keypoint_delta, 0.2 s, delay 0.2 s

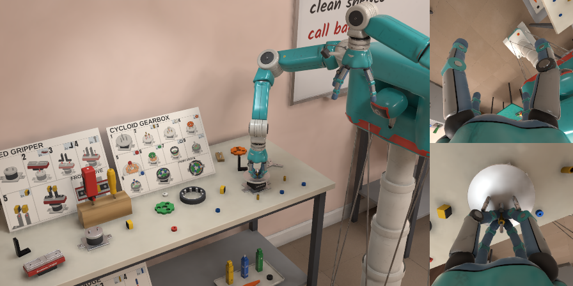R 159 1078 1826, 0 100 3, 70 2 -71, 10, tips 0 -12 122, 12 0 123, 0 11 122, -11 0 122. L 390 544 1389, 0 100 0, -54 0 84, 126, tips 0 73 123, 73 0 123, 0 -73 123, -73 0 123. Base. Camera 1151, -1 45 89, 100 1 0

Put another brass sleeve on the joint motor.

R501454500485500510513501489t500492501i509500501m500509501r491500501 L500500500 B500500500
